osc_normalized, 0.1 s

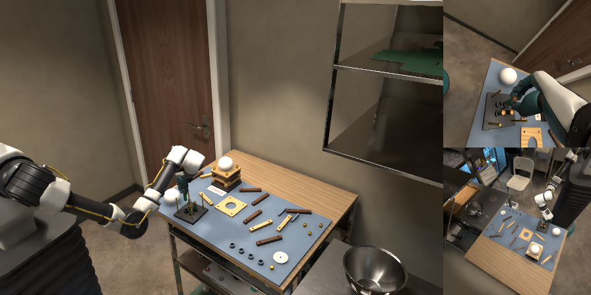R 536 -270 142, 0 0 -100, 48 88 0, 6, tips 15 35 124, 24 56 126, 6 57 125, -10 43 57, -22 41 52. Base. Camera -338 -1043 983, 73 48 -48, 52 -85 -5

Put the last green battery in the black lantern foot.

[0.001, 0.001, -0.067, 0.000, 0.000, 0.000, 1.00, 0.000, 0.000, 0.000, 0.000, 0.000, 0.000, 0.000, 0.000, 0.000, 0.000, 0.000, 0.000, 0.000, 0.000, 0.000, 0.000, 0.000, 0.000]
